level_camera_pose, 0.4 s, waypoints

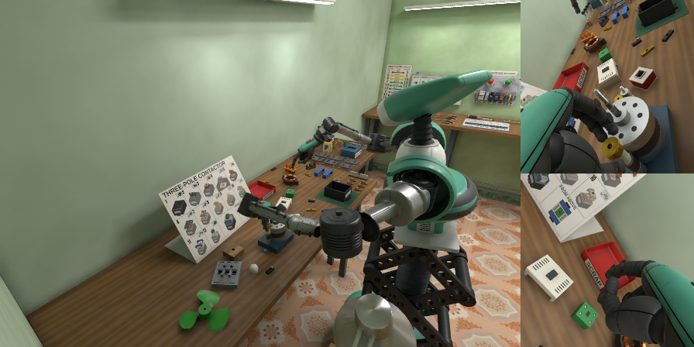R 198 579 1239, 0 100 1, -99 0 12, 0, tips 33 78 94, 29 110 121, 5 40 64, -10 37 58, -22 37 55. L 5 658 887, 12 98 15, -24 18 -95, 26, tips 15 -26 124, 24 -67 125, 6 -67 125, -10 -40 66, -22 -39 59. Base. Camera 1578, -2 44 90, 100 4 0
R549645560500600501401500512000t500500500i500500500m500500500r500500500l500500500 L501665472512598515476518405026t500500500i500500500m500500500r500500500l500500500 B500500500

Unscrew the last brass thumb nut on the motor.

L501665472512598516410517460026i500501500
